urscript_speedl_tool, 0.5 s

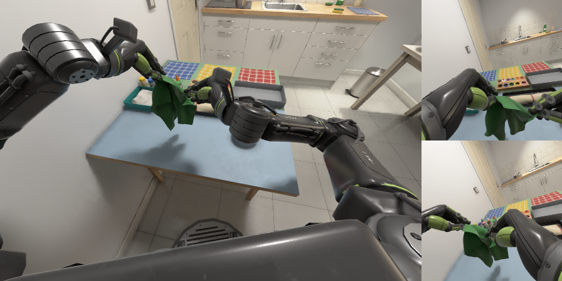R -65 243 365, -85 39 35, 30 -19 93, 0, tips 12 50 122, 22 46 124, 3 50 126, -12 47 122, -28 49 110. L -150 210 411, 40 83 39, 12 38 -92, 0, tips 12 -40 124, 21 -49 125, 2 -51 125, -13 -47 121, -28 -49 109. Base. Camera 517, 0 79 61, 100 0 0

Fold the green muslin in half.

speedl(in_tool([0.044, 0.020, -0.050, 0.04, -0.37, -0.24]), a=5) # right
rq_move(255) # right
set_thumb([0.000, 0.000, 0.000]) # right
set_index([0.000, 0.000, 0.000]) # right
set_middle([0.000, 0.000, 0.000]) # right
set_ring([0.000, 0.000, 0.000]) # right
set_little([0.000, 0.000, 0.000]) # right
speedl(in_tool([-0.009, 0.035, 0.025, -0.14, 0.50, -0.16]), a=5) # left
rq_move(255) # left
set_thumb([0.000, 0.000, 0.000]) # left
set_index([0.000, 0.000, 0.000]) # left
set_middle([0.000, 0.000, 0.000]) # left
set_ring([0.000, 0.000, 0.000]) # left
set_little([0.000, 0.000, 0.000]) # left
set_base([0.000, 0.000, 0.000])
